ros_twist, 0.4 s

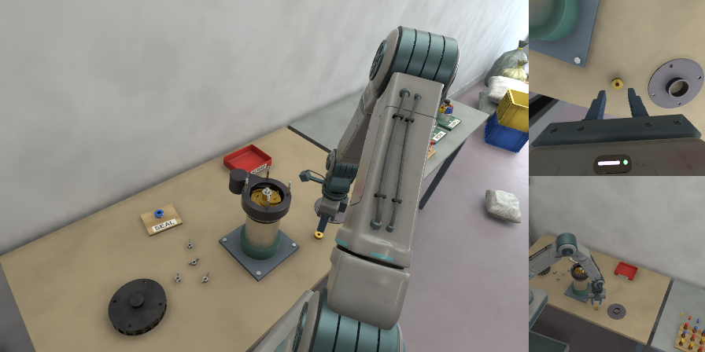R 280 -402 848, 0 0 -100, 36 -93 0, 38. Base. Camera 65 210 1529, 45 -61 -65, -75 -66 10

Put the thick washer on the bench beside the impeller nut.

twist: {linear: {x: 0.014, y: 0.020, z: 0.237}, angular: {x: 0.00, y: 0.00, z: -0.26}}
gripper: {position: 0.038}
cmd_vel: {linear: {x: 0.000, y: 0.000}, angular: {z: 0.000}}
